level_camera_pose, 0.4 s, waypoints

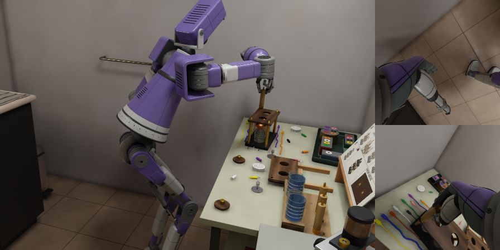R 445 501 1834, 0 100 0, 100 0 -9, 16, tips 12 27 124, 23 57 125, 6 60 125, -10 43 56. L -199 1027 1923, -25 59 -76, -7 -80 -60, 96, tips 15 12 123, 21 -106 124, 4 -106 125, -13 -107 122. Base. Camera 1512, 2 37 93, 100 -5 0
R611625709500600500600500491016t500500500i500500500m500500500r500500500 L450757731475559424493420440096t500500500i500500500m500500500r500500500 B500500500

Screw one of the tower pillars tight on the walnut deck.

R611625709500600501600500491021t500497500i500503500m501503500r500499500
